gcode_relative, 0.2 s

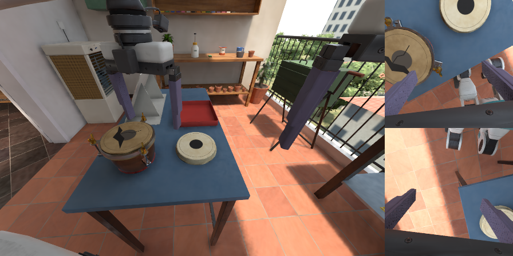R 345 -139 276, 0 0 -100, 0 100 0, 128. L 385 214 234, 0 0 -100, 0 -100 0, 128. Base. Head 18 38. Camera 152 27 418, 75 25 -61, 31 -95 0

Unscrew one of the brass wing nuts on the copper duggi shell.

T1 G91 G1 X0.8 Y0.7 Z-0.3
M100 (base) 21.0 1.1 6.3
